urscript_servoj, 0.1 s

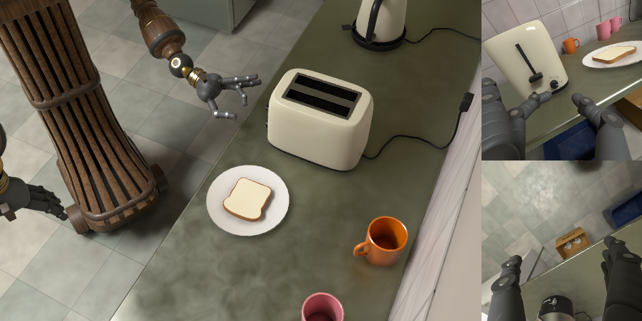R joints 53 0 62 0 -114 -90, 698 -237 255, 0 0 -100, 0 100 0, 126, tips 0 -75 145, 23 74 147, 0 74 147, -23 74 147. L joints -20 12 91 71 19 8, 520 381 61, 95 27 -13, 19 -88 -44, 31, tips 0 25 145, 23 -100 131, 0 -24 147, -23 -100 131. Torso joints 916. Camera 1395 -89 1150, -52 28 -80, 53 85 -5
servoj([0.9202, -0.0003, 1.0739, -0.0008, -1.9945, -1.5716]) # right
rq_move(0) # right
set_thumb([0.000, -0.075, 0.145]) # right
set_index([0.023, 0.074, 0.147]) # right
set_middle([0.000, 0.074, 0.147]) # right
set_ring([-0.023, 0.074, 0.147]) # right
servoj([-0.3405, 0.2128, 1.5966, 1.2412, 0.3310, 0.1450]) # left
rq_move(192) # left
set_thumb([0.000, 0.025, 0.145]) # left
set_index([0.023, -0.100, 0.131]) # left
set_middle([0.000, -0.024, 0.147]) # left
set_ring([-0.023, -0.100, 0.131]) # left
set_torso([0.916])

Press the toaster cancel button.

servoj([-0.3094, 0.2165, 1.5702, 1.4478, 0.4697, -0.0835]) # left
set_index([0.023, -0.103, 0.129]) # left
set_ring([-0.023, -0.103, 0.129]) # left
